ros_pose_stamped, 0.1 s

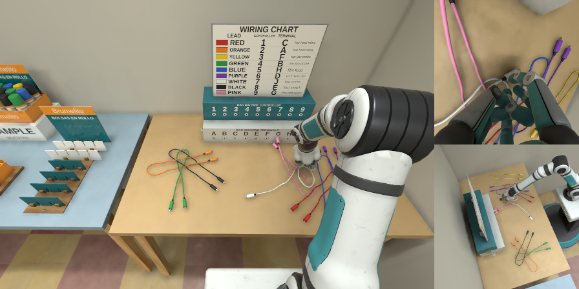R 592 -204 874, 22 -34 -91, -64 -75 13, 13, tips 0 22 110, 20 -7 147, 12 17 147, 0 0 128, 21 10 85. Base. Head 0 45. Camera 24 186 1557, 71 0 -71, 0 -100 0
pose: {position: {x: 0.5922, y: -0.2042, z: 0.8742}, orientation: {x: 0.922, y: -0.327, z: 0.164, w: 0.128}}
gripper: {position: 0.0130}
thumb: {thumb_x: 0.0000, thumb_y: 0.0223, thumb_z: 0.1101}
index: {index_x: 0.0196, index_y: -0.0065, index_z: 0.1470}
middle: {middle_x: 0.0122, middle_y: 0.0170, middle_z: 0.1469}
ring: {ring_x: 0.0001, ring_y: 0.0002, ring_z: 0.1275}
little: {little_x: 0.0211, little_y: 0.0099, little_z: 0.0851}
base: {forward: 0.0000, left: 0.0000, turn_left: 0.000}
head: {pan: 0.001, tilt: 0.785}

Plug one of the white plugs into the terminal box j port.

pose: {position: {x: 0.6001, y: -0.2053, z: 0.8587}, orientation: {x: 0.924, y: -0.315, z: 0.173, w: 0.129}}
gripper: {position: 0.0227}
thumb: {thumb_x: 0.0000, thumb_y: 0.0277, thumb_z: 0.1004}
index: {index_x: 0.0197, index_y: -0.0065, index_z: 0.1467}
middle: {middle_x: 0.0124, middle_y: 0.0171, middle_z: 0.1469}
ring: {ring_x: 0.0057, ring_y: -0.0075, ring_z: 0.1173}
little: {little_x: 0.0201, little_y: 0.0068, little_z: 0.0934}
base: {forward: 0.0001, left: 0.0000, turn_left: 0.000}
